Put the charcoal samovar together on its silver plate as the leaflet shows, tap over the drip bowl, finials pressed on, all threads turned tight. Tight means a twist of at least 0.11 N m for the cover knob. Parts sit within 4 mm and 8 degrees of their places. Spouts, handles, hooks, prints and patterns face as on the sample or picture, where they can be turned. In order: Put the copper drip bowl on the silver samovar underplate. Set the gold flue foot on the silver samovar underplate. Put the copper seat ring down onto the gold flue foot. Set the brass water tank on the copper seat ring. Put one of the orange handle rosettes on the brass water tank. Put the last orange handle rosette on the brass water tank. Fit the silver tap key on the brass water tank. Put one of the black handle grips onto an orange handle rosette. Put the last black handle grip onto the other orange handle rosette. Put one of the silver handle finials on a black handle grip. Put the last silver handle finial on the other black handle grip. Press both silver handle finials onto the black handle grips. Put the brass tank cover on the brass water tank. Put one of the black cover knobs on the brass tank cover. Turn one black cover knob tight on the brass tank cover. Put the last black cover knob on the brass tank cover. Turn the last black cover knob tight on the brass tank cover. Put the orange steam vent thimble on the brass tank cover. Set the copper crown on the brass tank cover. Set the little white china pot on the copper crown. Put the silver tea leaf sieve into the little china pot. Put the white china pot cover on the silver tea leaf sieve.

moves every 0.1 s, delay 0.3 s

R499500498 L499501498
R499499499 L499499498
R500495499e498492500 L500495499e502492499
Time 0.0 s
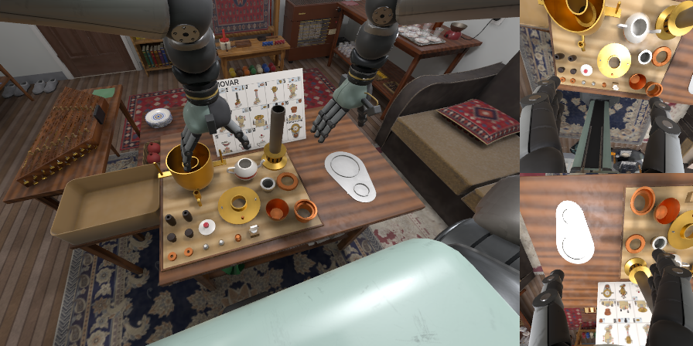C553 R561601371500600500406500467126t500425645i523574647m500574647r477574647e603508313 L476592338500600500594500534126t500576645i523426647m500426647r477426647e426498283 E481553

R500489498e498486500 L500489499e502486499
R499483498e498480500 L500484498e502481499
R499479498e497477500 L499480498e502478498
R499474499e497474499 L499475498e503475497
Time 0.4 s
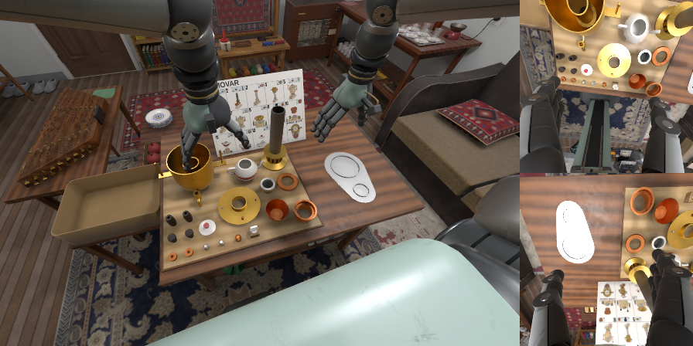C553 R561601371500600500406500467126t500425645i523574647m500574647r477574647e603509313 L476592338500600500594500534126t500576645i523426647m500426647r477426647e426499283 E481553

R500475499e497475499 L499476498e503475497
R500479498e497477500 L499479498e502477499
R499482498e497478500 L499481499e502479500
R499481499e497477500 L499481499e502478499
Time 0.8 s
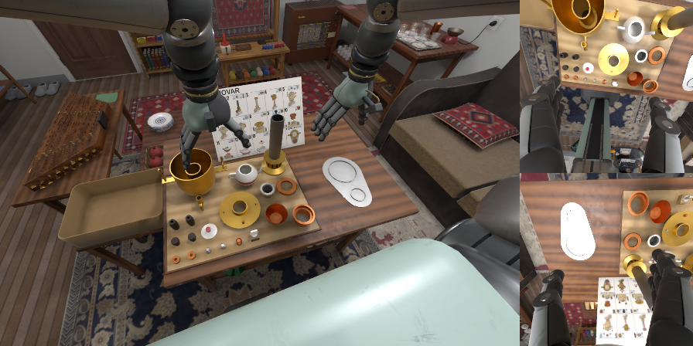C553 R561599371500600500406500467126t500425645i523574647m500574647r477574647e603509313 L476590338500600500594500534126t500576645i523426647m500426647r477426647e426499282 E481553

R499481499e497478500 L499482498e502478499
R499480498e498477500 L499481498e502477499
R500480498e498477500 L500480498e503477499
R500479498e497477500 L500480498e503478499
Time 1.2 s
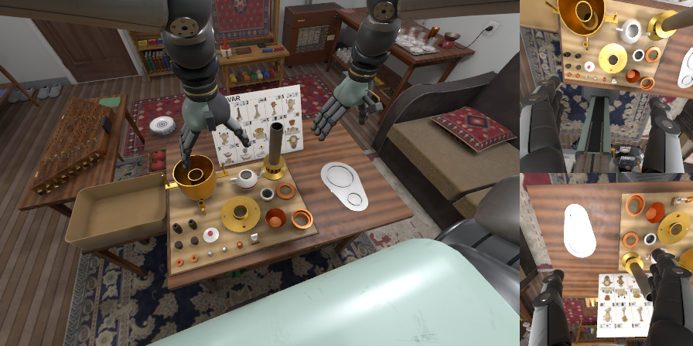C553 R561599371500600500406500467126t500425645i523574647m500574647r477574647e603509313 L476590338500600500594500534126t500576645i523426647m500426647r477426647e426499282 E481553

R499481498e497478500 L499482498e502479499
R499482498e497478501 L499482499e502479499
R499481499e497478501 L499481499e502478499
R499480499e497477500 L499480498e502478499
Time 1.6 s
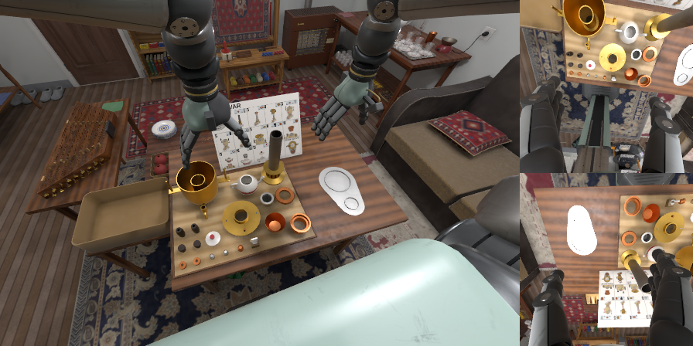C553 R561599371500600500405500467126t500425645i523574647m500574647r477574647e603508313 L476590338500600500594500534126t500576645i523426647m500426647r477426647e426498282 E481553

R500480498e498478500 L499481498e502478499
R500481498e498478500 L499481498e503478499
R499481498e497477501 L500481498e503478499
R499482498e497478501 L500483498e502479500
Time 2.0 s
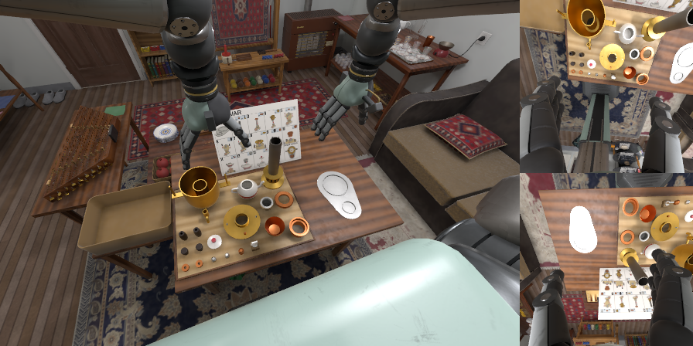C553 R561599371500600500406500467126t500425645i523574647m500574647r477574647e603508313 L476590338500600500594500534126t500576645i523426647m500426647r477426647e426498282 E481553

R499486498e498480502 L499487498e501481501
R499492499e498486502 L499492498e501486501
L499497499
L499500499
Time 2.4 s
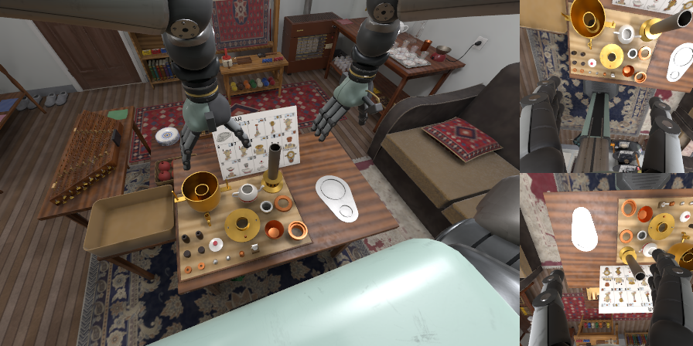C553 R561600371500600500406500467126t500425645i523574647m500574647r477574647e603509313 L476591338500600500594500534126t500576645i523426647m500426647r477426647e426499282 E481553

hold
hold
hold
hold
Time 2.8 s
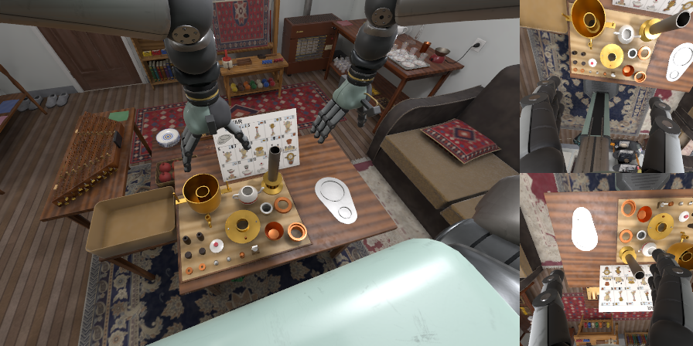C553 R561602371500600500406500467126t500425645i523574647m500574647r477574647e603509313 L476592338500600500594500534126t500576645i523426647m500426647r477426647e426498283 E481553

B501496498
B502489494
R501500499 B504481489
B505474486
B506467482
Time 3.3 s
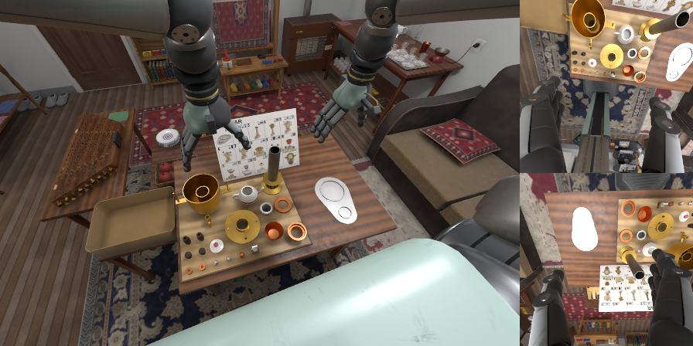C553 R561601371500600500406500467126t500425645i523574647m500574647r477574647e604508314 L476592338500600500594500534126t500576645i523426647m500426647r477426647e426498283 E481553

B507461479
B508456476
B508452474
B508448471
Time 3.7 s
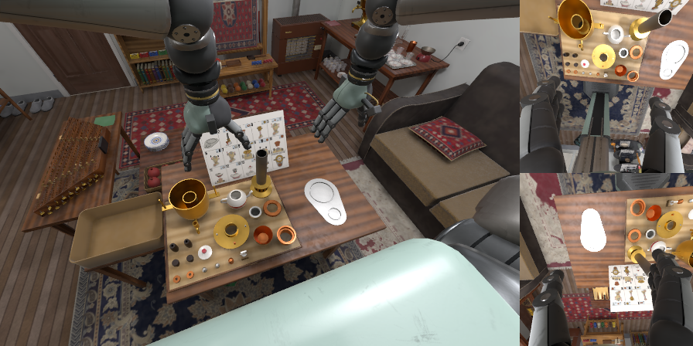C553 R561601371500600500406501467126t500425645i523574647m500574647r477574647e605508314 L476592338500600500594500534126t500576645i523426647m500426647r477426647e427498283 E481553

B509444468
B510442469
B510441468
B509442468
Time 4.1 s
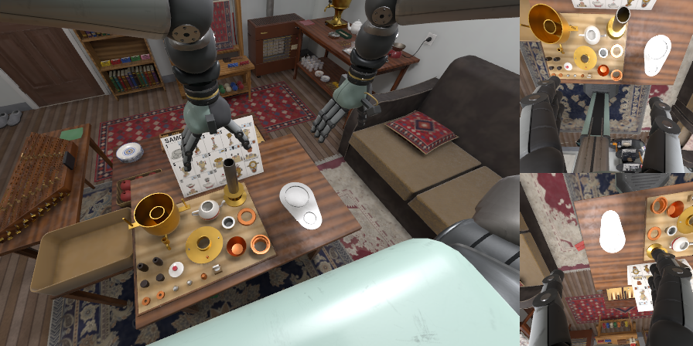C553 R560601371500600500405500467126t500425645i523574647m500574647r477574647e603508314 L476592338500600500594500533126t500576645i523426647m500426647r477426647e425499283 E481553

B509443467
B510442467
B509446470
B509449472
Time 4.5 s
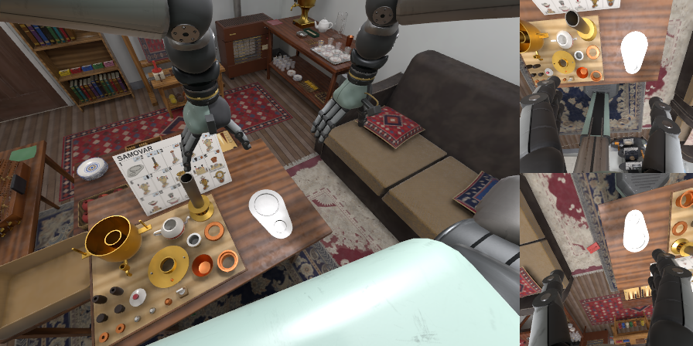C553 R561601370500600500406500467126t500425645i523574647m500574647r477574647e604508312 L476592338500600500594500534126t500576645i523426647m500426647r477426647e426498282 E481553

B509454474
B508459477
B507465480
B506470483
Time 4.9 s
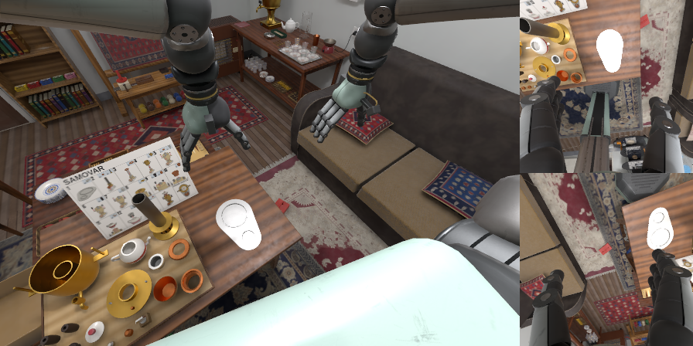C553 R560602371500600500405500467126t500425645i523574647m500574647r477574647e601508313 L475592338500600500594500534126t500576645i523426647m500426647r477426647e423498283 E481553

B504476487
B503484491
B502492495
hold
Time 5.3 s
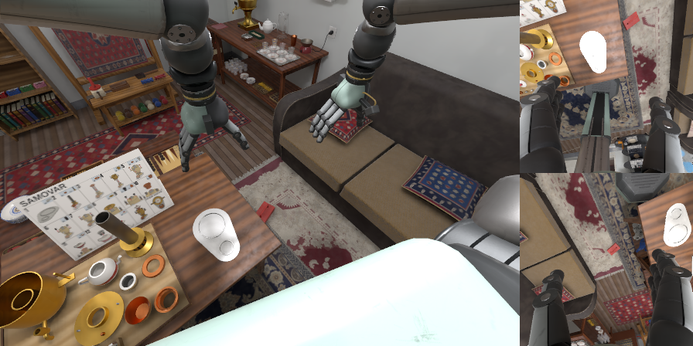C553 R559601371500600500406500467126t500425645i523574647m500574647r477574647e601508314 L474592338500600500594500534126t500576645i523426647m500426647r477426647e423499282 E481553

hold
hold
hold
hold
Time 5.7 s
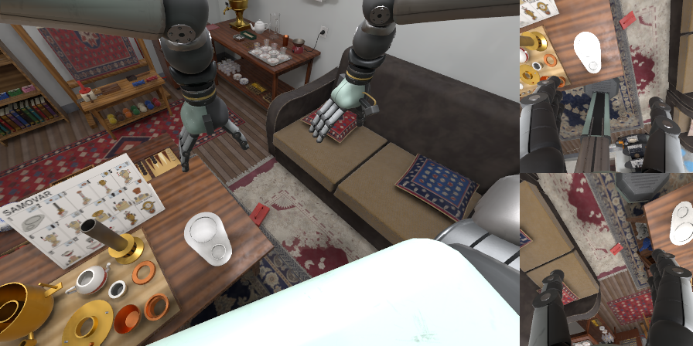C553 R559601371500600500406500467126t500425645i523574647m500574647r477574647e601508313 L474592338500600500594500534126t500576645i523426647m500426647r477426647e423498282 E481553

hold
hold
hold
hold
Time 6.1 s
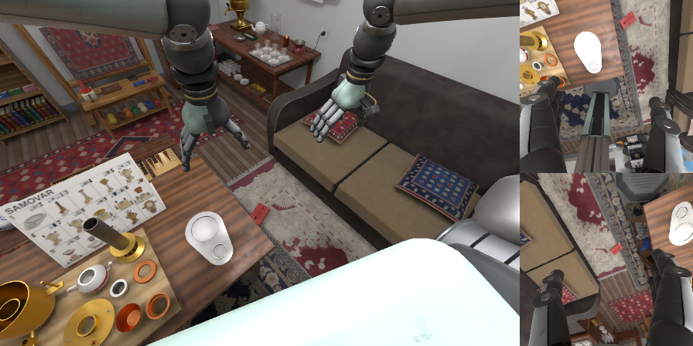C553 R560601371500600500405500467126t500425645i523574647m500574647r477574647e602508315 L475592339500600500594500534126t500576645i523426647m500426647r477426647e425499284 E481553

hold
Ri500502499r500502499
Ri500509496r500509496
Ri500514493r500514493
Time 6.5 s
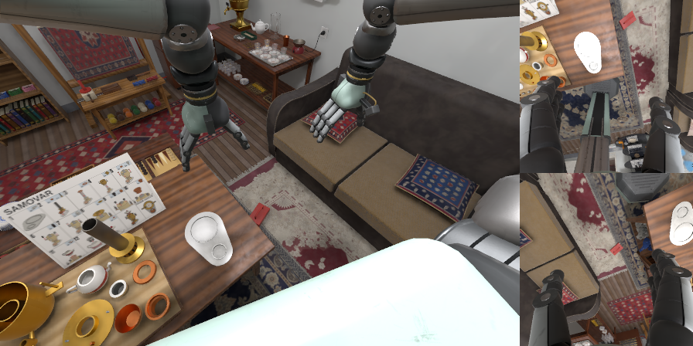C553 R560601371500600500406500467126t500425645i523574647m500574647r477574647e602508314 L475592339500600500594500534126t500576645i523426647m500426647r477426647e424499283 E481553

Ri500519489r500519489
Ri500515491r500515491
Ri500513491r500513491
Ri500509493r500509493
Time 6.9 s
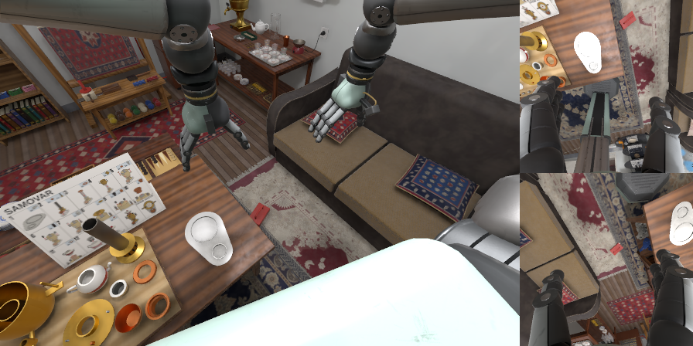C553 R560601371500600500405500467126t500425645i523581643m500574647r477581643e602508314 L475592339500600500594500534126t500576645i523426647m500426647r477426647e424499283 E481553

Ri500507494r500507494
hold
R498502497500502501500t500503500m500497500 L498503497t500497500i500503500m500503500r500503500
R496504495501505503500t500505500m500495500 L494506493500499500500t500493500i500507500m500507500r500507500
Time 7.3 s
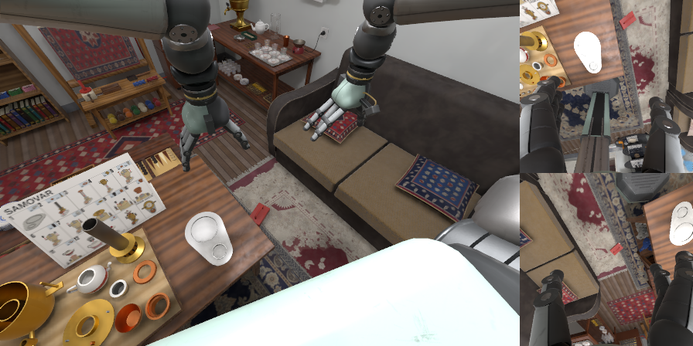C553 R560601371500600500406500467126t500424645i523598633m500574647r477598633e602508314 L475592339500600500594500534126t500576645i523426647m500426647r477426647e424499283 E481553

R492507491502510506500 L487512487500497500500t500490500i500509500m500509500r500509500
R487512485502516511500t500504500m500497500 L480520479500495500500t500490500i500510500m500510500r500510500
R483516480501522515500t500508502i500498502m500487503r500498502 L473528473500494500500t500493502i500503501m500503501r500503501
R480519477500526519500t500499500i500501500m500500499r500501500 L468533468500492500500t500504500i500499500m500499500r500499500
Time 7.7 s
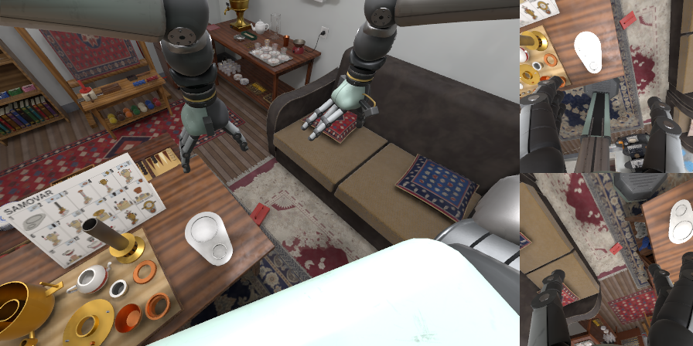C553 R559602370498600501404498471126t500427645i523602629m500570647r477602629e603509314 L474593338500600500594500534125t500572645i523430647m500430647r477430647e423499283 E481553

R479522476499527521500t500502501i500500501m500497501r500500501 L464536465500491500500t500502499i500502499m500502499r500502499
R478522476497527521500t500514502i500496503m500480502r500496503 L463538464500491500500t500499498i500503499m500503499r500503499
R478522477495526521500t500500499i500499500m500501499r500499500 L465537466500492500500t500496499i500503499m500503499r500503499e468512487
R478523477493525522500i500502498m500508498r500502498 L465537466500492500500t500494501i500503501m500503501r500503501e470512486
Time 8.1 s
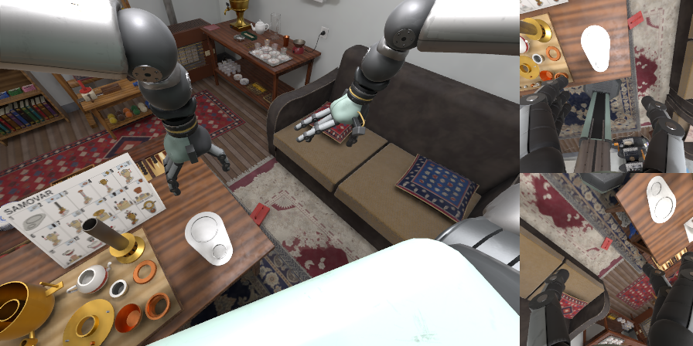C553 R552609363478597506403477501112t500432646i523602630m500562648r477602630e618523307 L463604327500600500590500543111t500565646i523436647m500436647r477436647e409503281 E481553

R478523477491524523500i500502498r500502498 L465537465500492500500t500480502i500511501m500511501r500511501e470516485
R478523476489523524500i500502498r500502498 L464537465500491500500t500499500i500500501m500500501r500500501
R478523476488522524500i500503498m500502499r500503498e506572454 L464537465500491500500i500497500m500497500r500497500e464529480
R477522477487520524500i500505495r500505495 L465536466500492500500t500507498i500495499m500495499r500495499e459541475
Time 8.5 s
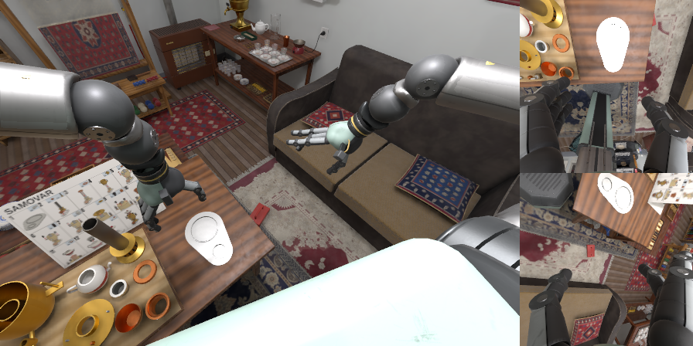C553 R542618354451586514423450540108t500435646i523598633m500561648r477598633e632549296 L447621313500600500584500554105t500563645i523440646m500440646r477440646e393511276 E481553

R477524476485519525500i500504496r500504496 L464538465500492500500e457550468
R477523477483517525500i500503497r500503497 L464537466500491500500e463546462
R477524477482516525500 L465537466500491500500e470540457
R477525477481514526500 L465537466500492500500e474539450
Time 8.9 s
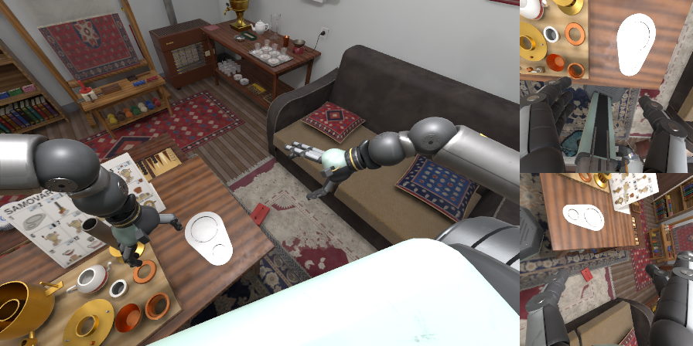C553 R531627344428567520464440571117t500432645i523599632m500567647r477599632e635579277 L431636298500600500576500565102t500561646i523441647m500441647r477441647e375527267 E481553

R478524477480512526500 L465537467500492500500e479534447
R478524478480510525500e486517477 L465537467500491500500e485529443
R479523479481507524500e474526469 L465539468501491500500e490524444
R483519483484505520500 L467541471501492500500e495518449
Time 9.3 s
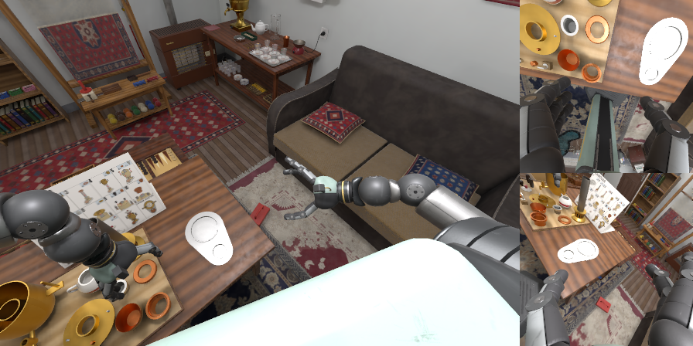C553 R521637334413542525504456590118t500431645i523602629m500567647r477602629e628601256 L416653283500600500567500574103t500561645i523440647m500440647r477440647e361548247 E481553

R485515487487503516500 L470546473500493500500e499516462
R490510492492501510500 L476550480500495500500
R494507496495501506500 L483550487500496500500
L490545493e502516499
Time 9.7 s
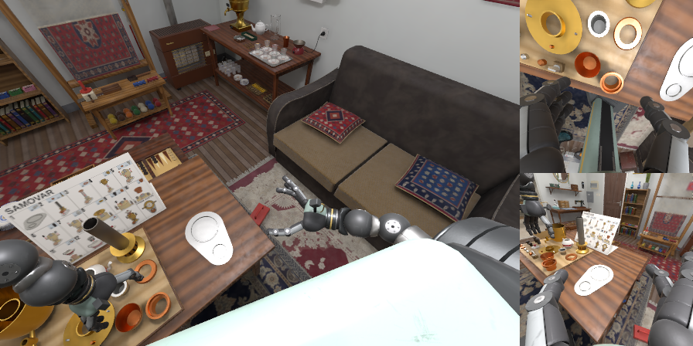C553 R512645325405516527526489596118t500431645i523602629m500567647r477602629e616613242 L401669269500600500557500582103t500561645i523440647m500440647r477440647e356559224 E481553

L494535497501499500500
L497523498
L498514500
L499506500
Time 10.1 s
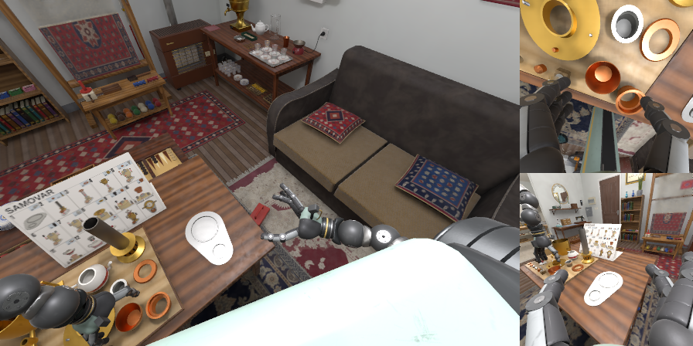C553 R510648323404508528528500596118t500431645i523602629m500567647r477602629e612616240 L394690262500600500552500585103t500561645i523440647m500440647r477440647e357568221 E481553

hold
hold
hold
hold
